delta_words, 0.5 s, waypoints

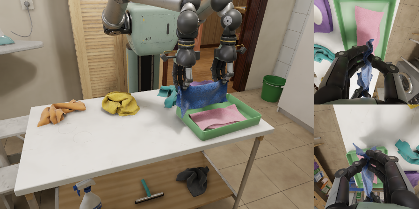R 115 384 792, 2 100 -9, -33 9 94, 5, tips 0 -9 143, 23 7 145, 0 13 147, -23 9 146. L 283 382 854, 2 100 -9, 35 -9 -93, 6, tips 0 10 143, 23 -7 145, 0 -13 146, -23 -9 146. Base. Camera 1374, 2 51 86, 100 -3 0

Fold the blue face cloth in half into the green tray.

R left 1 tipaway 0 close 5t500509496i500498499m500492498r500497498 L left 1 tipaway 0 close 6t500491496i500502500m500508497r500504499 B493562521
